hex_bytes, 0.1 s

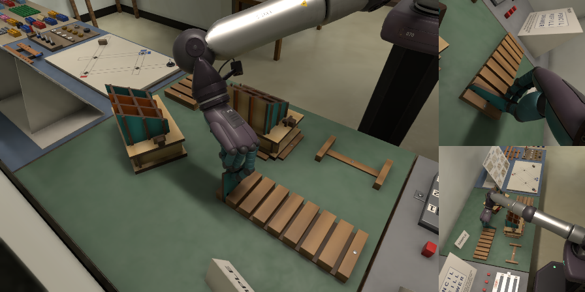R 19 419 366, -14 97 -18, 77 -1 -64, 1, tips 15 40 124, 23 55 125, 6 55 125, -10 42 56, -22 42 51. Base. Camera 1277, -2 69 72, 100 2 0

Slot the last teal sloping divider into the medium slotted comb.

7D080375B800800800FF1800800800800800800800800800800800800800800800800800800
